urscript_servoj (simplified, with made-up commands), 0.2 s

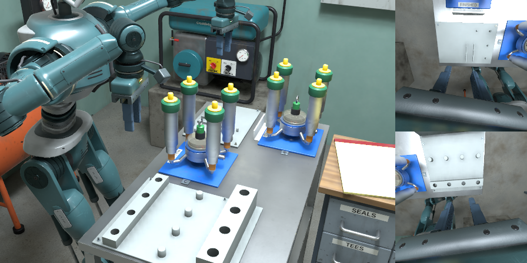R joints 122 76 -92 114 -70 112 -135, 346 -356 297, 0 0 -100, -5 -100 0, 34. L joints 112 50 -94 92 105 -101 19, 479 271 272, 1 -1 -100, -40 -92 0, 42. Torso joints 448. Base. Camera 650 -1209 783, -15 86 -49, 98 18 2
right: servoj([2.1209, 1.3326, -1.6048, 1.9952, -1.2263, 1.9634, -2.3615])
right: rq_move(176)
left: servoj([1.9531, 0.8804, -1.6485, 1.6029, 1.8247, -1.7682, 0.3257])
left: rq_move(157)
set_torso([0.448])
set_base([0.000, 0.000, 0.0000])

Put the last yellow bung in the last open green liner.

halt
